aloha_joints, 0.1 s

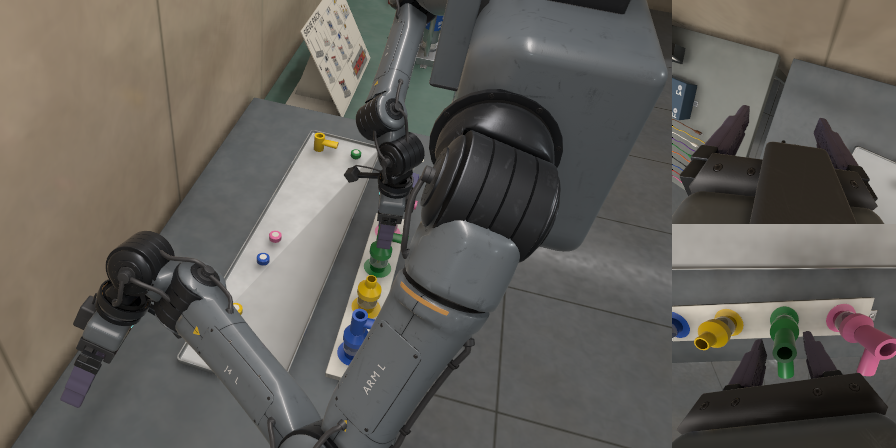R joints 55 57 -119 131 -50 -50 -39, 156 -238 124, 0 0 -100, 14 -99 0, 53. L joints 12 29 -34 106 32 -95 8, 502 298 221, 33 35 -88, 16 -94 -31, 94. Torso joints 651. Base. Camera 101 701 1010, 12 -72 -68, -96 -25 9
[0.206, 0.513, -0.597, 1.849, 0.563, -1.656, 0.146, 1.00, 0.967, 0.997, -2.073, 2.283, -0.869, -0.871, -0.675, 0.56, 0.651, 0.000, 0.000, 0.000]

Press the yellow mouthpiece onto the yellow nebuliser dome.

[0.206, 0.513, -0.597, 1.848, 0.563, -1.656, 0.146, 1.00, 0.970, 0.999, -2.072, 2.285, -0.873, -0.869, -0.673, 0.56, 0.651, 0.000, 0.000, 0.000]
